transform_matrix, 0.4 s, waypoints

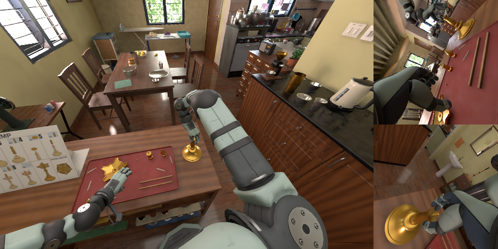R 484 -264 999, 1 1 -100, -99 -14 -1, 38, tips 13 14 104, 20 64 105, 5 65 106, -8 34 55. L 447 112 951, 40 -10 -91, -64 69 -36, 52, tips 13 -7 105, 18 -72 105, 3 -72 105, -10 -72 102. Base. Head -27 46. Camera 127 -37 1547, 62 -32 -72, -46 -89 0
right matrix: 0.144 -0.989 0.014 0.484 -0.990 -0.144 0.007 -0.264 -0.005 -0.015 -1.000 0.999; gripper: 0.038; thumb: 0.013 0.014 0.104; index: 0.020 0.064 0.105; middle: 0.005 0.065 0.106; ring: -0.008 0.034 0.055
left matrix: -0.658 -0.635 0.405 0.447 -0.721 0.686 -0.097 0.112 -0.216 -0.356 -0.909 0.951; gripper: 0.052; thumb: 0.013 -0.007 0.105; index: 0.018 -0.072 0.105; middle: 0.003 -0.072 0.105; ring: -0.010 -0.072 0.102
base: 0.000 0.000 0.000
head: -0.479 0.799

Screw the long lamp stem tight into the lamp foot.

right matrix: 0.337 -0.941 0.008 0.483 -0.942 -0.337 0.007 -0.263 -0.003 -0.010 -1.000 1.001; middle: 0.005 0.064 0.106; ring: -0.009 0.034 0.055
left matrix: -0.658 -0.635 0.405 0.447 -0.721 0.685 -0.098 0.112 -0.215 -0.356 -0.909 0.951; ring: -0.010 -0.073 0.102
